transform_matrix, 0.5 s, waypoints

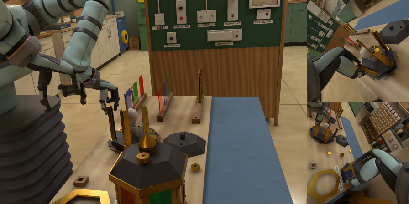R 410 -251 289, 0 0 -100, 80 60 0, 40, tips 13 3 104, 13 75 105, 5 37 62. L 371 63 145, 0 0 -100, -43 -90 0, 14, tips 13 -21 105, 12 -58 106, 6 -36 60. Base. Camera 731 -760 491, -24 91 -35, 97 22 -8
right matrix: -0.601 0.799 0.001 0.410 0.799 0.601 0.002 -0.251 0.001 0.002 -1.000 0.289; gripper: 0.040; thumb: 0.013 0.003 0.104; index: 0.013 0.075 0.105; middle: 0.005 0.037 0.062
left matrix: 0.901 -0.434 0.002 0.371 -0.434 -0.901 -0.001 0.063 0.002 0.000 -1.000 0.145; gripper: 0.014; thumb: 0.013 -0.021 0.105; index: 0.012 -0.058 0.106; middle: 0.006 -0.036 0.060
base: 0.000 0.000 0.000

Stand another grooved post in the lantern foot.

right matrix: -0.601 0.799 0.001 0.409 0.799 0.601 0.001 -0.251 0.000 0.001 -1.000 0.289; thumb: 0.013 0.003 0.105
left matrix: 0.901 -0.434 0.002 0.371 -0.434 -0.901 -0.001 0.063 0.002 0.000 -1.000 0.181; gripper: 0.012; thumb: 0.012 -0.021 0.105; index: 0.013 -0.057 0.106; middle: 0.005 -0.037 0.063
